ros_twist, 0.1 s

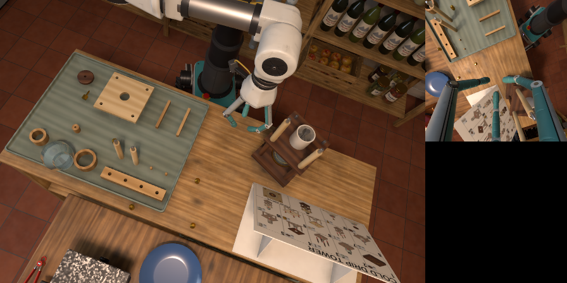R 579 -40 303, 0 1 -100, -29 96 1, 35, tips 0 -23 200, 21 12 200, -21 12 200. Base. Camera 952 -238 1037, -39 14 -91, 1 99 15

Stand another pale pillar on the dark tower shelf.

twist: {linear: {x: 0.020, y: -0.222, z: -0.081}, angular: {x: -0.01, y: 0.01, z: 0.10}}
gripper: {position: 0.035}
thumb: {thumb_x: 0.000, thumb_y: 0.000, thumb_z: 0.000}
index: {index_x: 0.000, index_y: 0.000, index_z: 0.000}
middle: {middle_x: 0.000, middle_y: 0.000, middle_z: 0.000}
cmd_vel: {linear: {x: 0.000, y: 0.000}, angular: {z: 0.00}}
